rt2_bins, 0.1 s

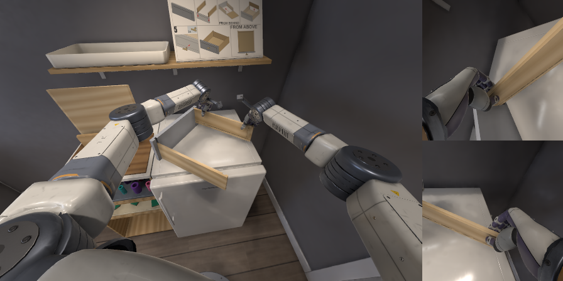R 755 98 115, 3 37 -93, 99 -12 -2, 7, tips 16 34 124, 22 55 125, 4 55 126, -12 55 122, -27 54 109. L 786 338 116, 3 32 -95, -99 12 1, 7, tips 15 -35 124, 20 -56 125, 3 -57 126, -12 -57 121, -29 -53 109. Base. Head 22 43. Camera 127 31 576, 68 27 -68, 37 -93 0

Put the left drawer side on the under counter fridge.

0 128 128 122 128 128 128 255 128 128 128 128 128 128 128 128 128 128 127 127 128 128 128 128 128 122 128 128 128 255 128 128 128 128 128 128 128 128 128 128 128 128 128 128 128 128 128 128 128 128
